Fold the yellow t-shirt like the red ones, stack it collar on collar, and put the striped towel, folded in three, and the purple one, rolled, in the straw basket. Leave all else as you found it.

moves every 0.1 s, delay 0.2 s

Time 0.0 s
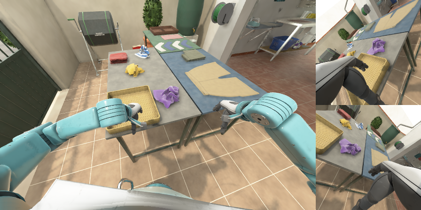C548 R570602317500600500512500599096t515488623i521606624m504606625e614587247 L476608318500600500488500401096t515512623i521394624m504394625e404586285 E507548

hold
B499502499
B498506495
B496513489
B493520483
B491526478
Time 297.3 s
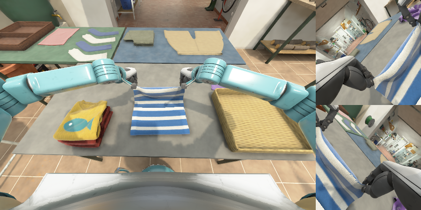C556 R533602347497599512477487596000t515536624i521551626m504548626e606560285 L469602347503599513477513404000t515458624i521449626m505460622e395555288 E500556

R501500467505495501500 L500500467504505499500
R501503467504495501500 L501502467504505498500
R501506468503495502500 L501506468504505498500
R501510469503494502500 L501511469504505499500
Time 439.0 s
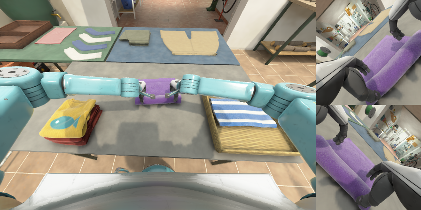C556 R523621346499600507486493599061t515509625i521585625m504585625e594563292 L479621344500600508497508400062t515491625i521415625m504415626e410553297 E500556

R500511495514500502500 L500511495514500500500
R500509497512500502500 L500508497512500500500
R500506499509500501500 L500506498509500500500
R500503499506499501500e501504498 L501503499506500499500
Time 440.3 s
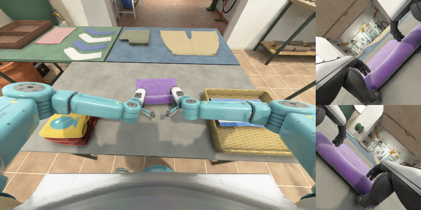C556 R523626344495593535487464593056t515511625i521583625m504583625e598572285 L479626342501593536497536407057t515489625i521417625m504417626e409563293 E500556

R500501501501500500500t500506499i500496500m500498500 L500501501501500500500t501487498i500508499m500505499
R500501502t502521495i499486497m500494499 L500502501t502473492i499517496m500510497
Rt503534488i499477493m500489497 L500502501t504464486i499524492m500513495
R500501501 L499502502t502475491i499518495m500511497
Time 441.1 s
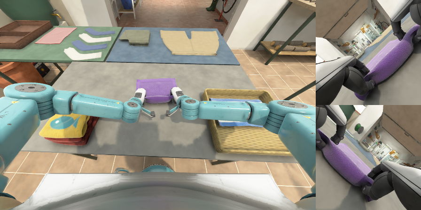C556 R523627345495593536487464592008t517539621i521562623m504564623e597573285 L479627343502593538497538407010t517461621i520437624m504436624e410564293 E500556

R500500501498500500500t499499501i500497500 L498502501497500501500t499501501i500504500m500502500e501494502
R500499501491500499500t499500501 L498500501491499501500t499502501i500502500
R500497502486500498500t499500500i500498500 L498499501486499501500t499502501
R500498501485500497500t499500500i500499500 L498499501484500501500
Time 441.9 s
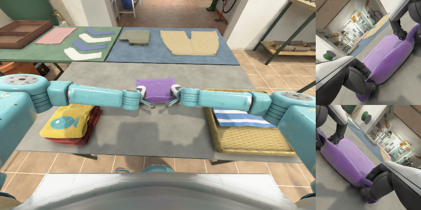C556 R523626345498599510486490599015t516532624i521561625m504563625e595566290 L479626342500599511496511401017t515469624i521437625m505437625e410557296 E500556

R500498501485500498500e490486511 L500499500485500501500
R500498500485500498500 L500499500485500500500
R500498500485500498500 L500499500485500500500t500499500i500501500
R500499500485500498500i500499499 L500499500485500501500
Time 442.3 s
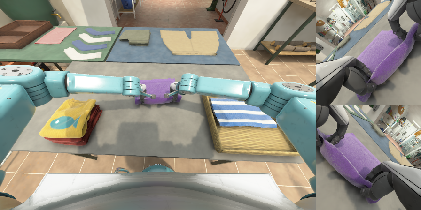C556 R523625344501600491486509599015t515532624i521562626m504563625e593563293 L479625342499600492496492400018t515469624i521437625m505437625e412553298 E500556

R500499501485500497500 L500499501485500501500
R500499500485500497500 L500499500485500501500
R499499500485500498500m500500501 L500499500485500500500
R500500500485500498500 L500500500485500500500
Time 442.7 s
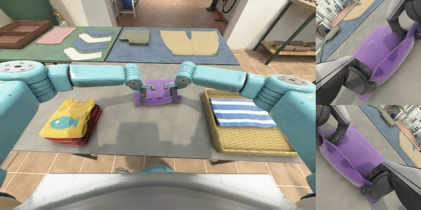C556 R523625343505595469487531594015t515532624i521561625m504563625e587559296 L479625341498595470497470405018t515470624i521437626m505437625e415551299 E500556

R500500500485500498500 L500501500485500501500
R500500500485501498500 L500501500485500501500
R500501500486500498500 L500500500485500501500
R500501500486500498500 L500500500485500500500
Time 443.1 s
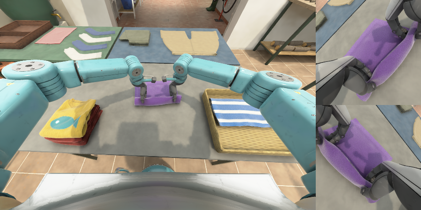C556 R523624342507586449488552585015t515532624i521561625m504563626e580559299 L479624340498586450497449414017t515469624i521437625m505437625e420551301 E500556

R500501500485500497500 L500501500485500500500
R500502500485500497500 L500502500485500501500
R500501500489500498500 L501502500488500501500i500501500
R501500500495500499500
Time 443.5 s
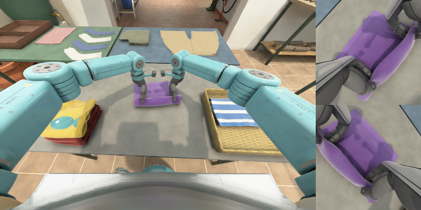C556 R523624341510572431490569571015t515532624i521561625m504563626e568559301 L479624339498573431497431427017t515469624i521437625m505437625e429554302 E500556

R501500500 L500500499
R500501500500500500500
hold
R500500500
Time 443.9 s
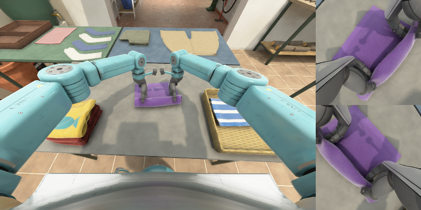C556 R523624341510567426491575566015t515532624i521561625m504563626e560558302 L479624339497567426497426433017t515469624i521437626m505438625e436555303 E500556

hold
hold
R500501503503500500500t500498500i500502500m500501499 L500500503503500500500t500501500i500499500m500499501
R500501507506500501500t500494501i500506501m500505500 L499501507506500500500t500505500i500495500m500494501
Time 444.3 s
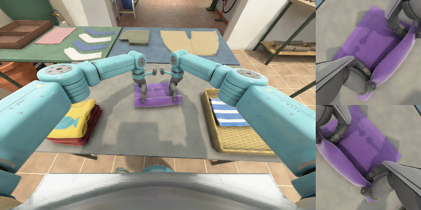C556 R523624341510567426491575566015t515532624i521561625m504563626e560558302 L479624339497567426497426433017t515469624i521438626m505438625e436555303 E500556

R500501509508500501500t500491500i500510500m500508500 L499501509508500500500t500509500i500491500m500491500
R500500510508500501500t500491500i500509500m500508500 L499500509508500500500i500491500m500491500e493494501
R500500510509500501500t500494500 L500500510509500499500
R499500510509500501500 L500500510509500499500i500498500
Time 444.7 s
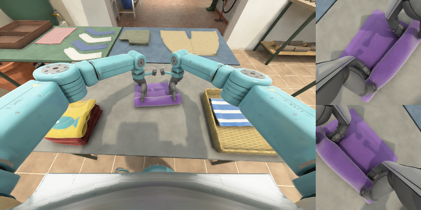C556 R523625344510573432490569572028t515525625i521568625m504569625e563558302 L479625342497574432497432427029t515475625i521432626m505431625e434555303 E500556

R500500509508500501500 L499500509508500500500t500501500
R499499509508500502500 L499499509508500500500
R500499509508500502500e510496500 L500499509508500499500
R500499508508500501500 L500499508508500499500
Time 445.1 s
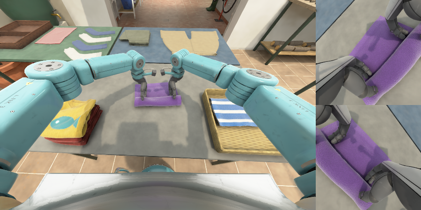C556 R523625349509581442489559580036t515521625i521572625m504572625e566558302 L479625346497581442497442419036t515478624i521428626m504427625e431553303 E500556

R500499507508500501500 L499499507508500500500
R499499507508500501500 L499499507508500500500
R499500507508500501500 L500499507508500500500
R500499507508500501500 L499499508509499500500
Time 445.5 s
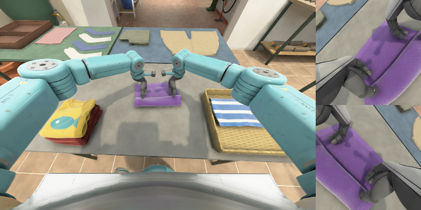C556 R523625352507587452488549586036t515521625i521572625m504572625e571557302 L479625350498588452497452412036t515478624i521428626m504427625e428552303 E500556

R500500507508500501500 L499500507509499500500
R500500507508500502500 L500500507508500499500
R500500507506500501500 L500500507505501499500
R500501507 L499501507502500500500
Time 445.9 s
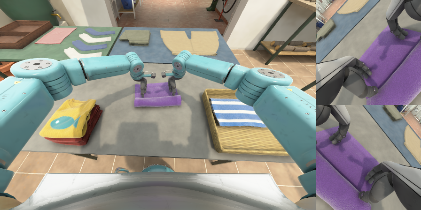C556 R522625356506592462487538592036t515521625i521572625m504572625e574557301 L478625354498593463497463407036t515478624i521428626m504427625e425551302 E500556

R499502508 L500502508
R499502508 L500503508
R500501505 L500502505
hold
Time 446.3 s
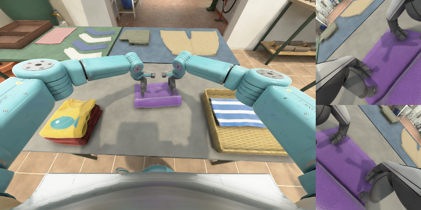C556 R522625359505594466487534593036t515521625i521572625m504572625e574558301 L478625357499594466497466406036t515478624i521428626m504427625e425552302 E500556

hold
R496493500506498501500t500499500i500501500m500501500 L496492500506498500500t500501500i500499500m500499500e488490499
R494485498512496502500t500494500i500507500m500507500 L492485498512496500500t500507500i500493500m500494500
R496482492514496502500t500490500i500510500m500510500 L494482491515497500500t500511500i500489500m500490500
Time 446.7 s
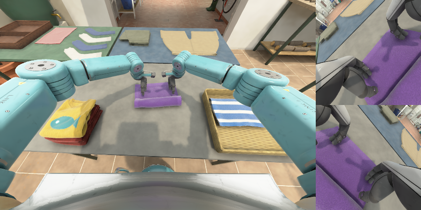C556 R522624360505595469486532594036t515521625i521572625m504573625e574557301 L478624358499595469498469405036t515478624i521428626m504427625e425551302 E500556

R499486486514498503500i500509500m500509500 L499486484515498500500i500491500
R502489479514500503500e533498490 L502489476514499500500
R503492473514500503500e532500488 L503491470514500500500
R502494473514500503500 L503494472514500500500
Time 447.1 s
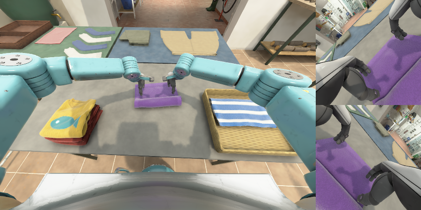C556 R521619357503599487482513597054t515512625i521582625m504582625e583556299 L476619354500599488501488401055t515488624i521418626m504418626e416547301 E500556

R501496477514500503500 L503496477514500500500
R502498480514500503500 L502499479514500500500
R502500481514500502500 L502500480514500500500
R502502481514500502500 L502502481515500500500e501510498
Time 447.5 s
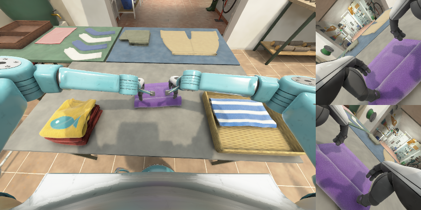C556 R522616347498600509482491598056t515511625i521583625m504583625e594558294 L477616344500600510501510400057t515489624i521417626m504417626e410547298 E500556

R502506483514500503500 L501506483515500501500
R502509485515500503500 L502509485514500501500
R501511487515500502500e505519488 L502512487514500500500
R501512490514500502500e503518489 L501513490515500500500
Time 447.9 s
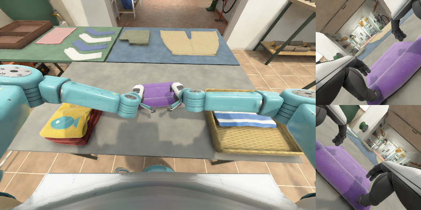C556 R522618341494595529483470594056t515511625i521583625m504583625e600564288 L478618337499595531501531405057t515489624i521417626m504417626e410552297 E500556

R501513493514500503500e501519488 L500513493515500500500
R500512495515500503500 L500511495515500501500
R500510496514500502500 L500510496514500501500
R500507498511499502500 L501507498510501500500
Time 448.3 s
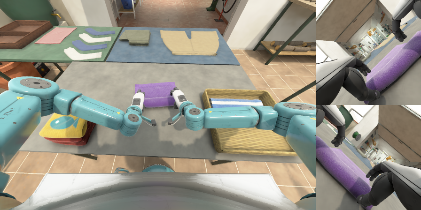C556 R523622337491587549485451586056t515511625i521583625m504583625e601572283 L479622334500586551501551414057t515489624i521417626m504417626e413561296 E500556

R500504500507499501500 L500504500506501500500
R500502500 L500502500503500500500
L500501500
hold
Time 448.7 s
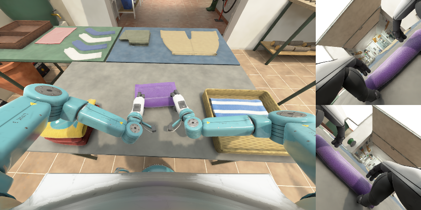C556 R522624337489579560485439578056t515511625i521583625m504583625e601578279 L478624333500579562500562421057t515489624i521417626m504417626e415567294 E500556

hold
R500501502t500507500i500494500m500494500 L500501502t500493500i500505500m500506500
R500502503t500512500i500489500m500489500 L500502503t500487500i500511500m500511500
R500502503t500512500i500488500m500488500 L500502503t500487500i500512500m500512500
R499502502t500505499i500497500m500499500 L500502502t500496499i500502499m500501499
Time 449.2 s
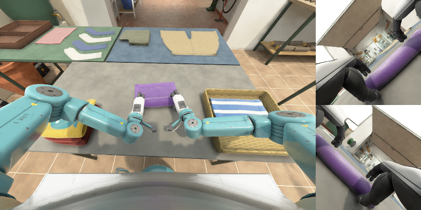C556 R523625337489579560485439578051t515514625i521580625m504580625e601578279 L479625334500578562501562422052t515487624i521420626m504420626e416568294 E500556

R500502502t501517496i499490498m500495499 L499502502t501482496i500511497m500506498
R500502503t503530490i499481495m500490497 L499502503t503469490i499520494m500511496
R500501503t504535487i499477493m500486496 L500502503t504465487i499524493m500514496
R500501503t503522491i500484495 L500501502t503477490i499516495m500511497
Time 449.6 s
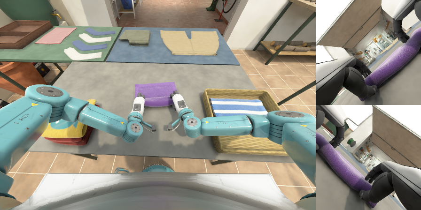C556 R522626338489579560485439578027t515528623i521569625m504572625e600578279 L478626335500579562501562421027t515472623i521431624m504428624e416568294 E500556

R500501502t501511496i500490497m500495499 L500501502t502486495i500511497m500506499
R500501502499500500500t500505499i500494499m500498500 L499501502499500500500t501493498i500507499m500503500
R500500502494501499500t499500501i500496500m500499501 L499500502493500500500t500498500i500505500m500502501
R500498502488501498500t499498501i500498500m500499501e500487510 L500499502487500500500t500500501i500503500
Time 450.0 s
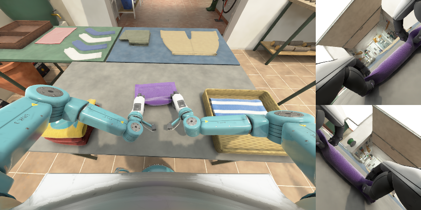C556 R522626339489579560485439578007t517540620i521562623m504564623e600578279 L478626336500579562501562421009t516461621i521437623m504436623e416568294 E500556

R499497502485500497500t499497502 L500498502485500500500t500501501i500502500m500502501
R500498502484500497500t499497501i500499500 L500498502484500500500t500501500
R500498502484500497500t499497501i500500501 L500497501484500500500t500501500i500501500
R500499501484500497500i500501501m500500501 L500498501484500500500i500500501
